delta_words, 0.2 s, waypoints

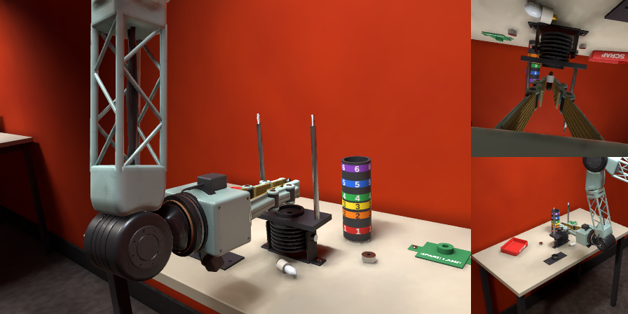R 72 235 707, 67 9 73, -74 0 68, 20. Camera 378, -2 22 97, 100 9 0

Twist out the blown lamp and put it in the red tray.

R left 9 up 10 tipnear 1 cw 1 tipleft 1 close 20
